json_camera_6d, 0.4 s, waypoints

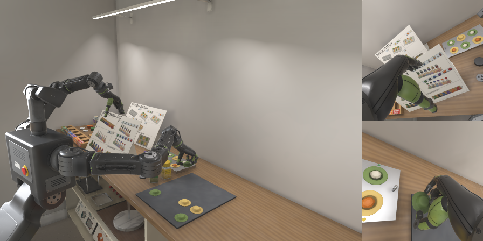R 34 246 1378, -2 97 25, 97 -4 24, 30, tips 15 16 108, 16 78 109, 6 45 64, -10 42 57, -22 41 53. L -376 -39 1416, -3 97 25, -60 18 -78, 96, tips 15 12 123, 21 -106 124, 4 -106 125, -13 -107 122, -28 -104 102. Base. Camera 645, 3 -97 -25
{"right": {"position": [0.034, 0.246, 1.378], "rotation": [-0.242, -0.249, 0.938, 0.970, -0.038, 0.240], "gripper": 0.030, "thumb": [0.015, 0.016, 0.108], "index": [0.016, 0.078, 0.109], "middle": [0.006, 0.045, 0.064], "ring": [-0.010, 0.042, 0.057], "little": [-0.022, 0.041, 0.053]}, "left": {"position": [-0.376, -0.039, 1.416], "rotation": [0.800, 0.174, -0.575, -0.600, 0.182, -0.779], "gripper": 0.096, "thumb": [0.015, 0.012, 0.123], "index": [0.021, -0.106, 0.124], "middle": [0.004, -0.106, 0.125], "ring": [-0.013, -0.107, 0.122], "little": [-0.028, -0.104, 0.102]}, "base": [0.000, 0.000, 0.000]}

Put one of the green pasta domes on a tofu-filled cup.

{"right": {"position": [-0.026, 0.222, 1.464], "rotation": [-0.242, -0.250, 0.938, 0.970, -0.040, 0.240], "gripper": 0.015, "thumb": [0.015, 0.020, 0.108], "index": [0.016, 0.075, 0.108], "middle": [0.006, 0.045, 0.064], "ring": [-0.010, 0.043, 0.057], "little": [-0.021, 0.041, 0.052]}, "left": {"position": [-0.376, -0.039, 1.416], "rotation": [0.800, 0.172, -0.575, -0.599, 0.182, -0.779], "gripper": 0.096, "thumb": [0.015, 0.012, 0.123], "index": [0.021, -0.106, 0.124], "middle": [0.004, -0.106, 0.125], "ring": [-0.013, -0.107, 0.122], "little": [-0.028, -0.104, 0.102]}, "base": [0.000, 0.000, 0.000]}
